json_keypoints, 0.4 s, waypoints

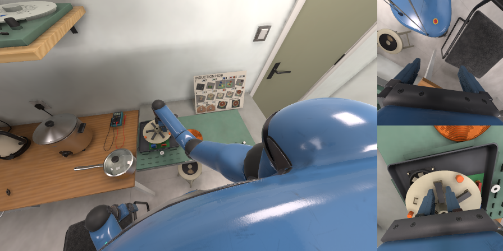R 608 -103 880, -1 0 -100, -96 28 1, 29. L 221 248 861, 0 0 -100, -20 98 0, 94. Base. Camera 95 -32 1620, 51 -26 -82, -45 -89 0
{"right": {"points": [608.3, -103.6, 999.8, 631.1, -110.2, 879.7, 584.3, -96.4, 879.9]}, "left": {"points": [221.1, 248.4, 981.0, 209.5, 304.0, 860.9, 232.1, 192.2, 861.1]}, "base": [0.0, 0.0, 0.000]}

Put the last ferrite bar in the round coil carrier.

{"right": {"points": [603.1, -108.6, 1016.9, 625.6, -116.1, 896.7, 579.4, -100.6, 897.0]}, "base": [-0.1, 0.0, 0.000]}
